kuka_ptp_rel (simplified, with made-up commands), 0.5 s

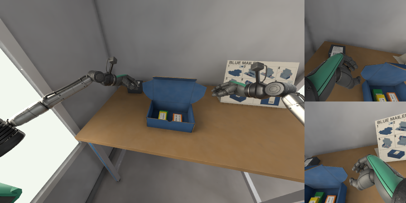R joints 47 46 -25 90 69 -54 49, 641 -222 181, 19 74 -64, 97 -26 -1, 24, tips 15 27 124, 21 66 125, 4 67 125, -12 67 122, -27 70 109. L joints 65 58 -54 90 82 -41 54, 641 211 183, 17 -75 -64, -97 -24 2, 26, tips 15 -27 124, 21 -68 125, 4 -68 125, -13 -67 122, -27 -70 109. Torso joints 271. Base. Camera 132 16 479, 78 15 -61, 18 -98 -2

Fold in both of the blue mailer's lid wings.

R: PTP_REL {A1 3.24, A2 -6.47, A3 -4.31, A4 -0.35, A5 -8.41, A6 -0.19, A7 6.58}
R: GRIP(24.4)
R: SET_thumb({thumb_x 0.1, thumb_y -1.3, thumb_z 0.4})
R: SET_index({index_x 0.0, index_y 1.0, index_z 0.5})
R: SET_middle({middle_x 0.0, middle_y -1.0, middle_z 0.0})
L: PTP_REL {A1 1.84, A2 -7.35, A3 -1.92, A4 -0.75, A5 -9.88, A6 -1.02, A7 8.89}
L: GRIP(17.8)
L: SET_thumb({thumb_x -0.5, thumb_y 3.4, thumb_z 1.6})
L: SET_index({index_x 0.3, index_y -0.6, index_z 0.7})
L: SET_middle({middle_x 0.0, middle_y 0.2, middle_z 0.6})
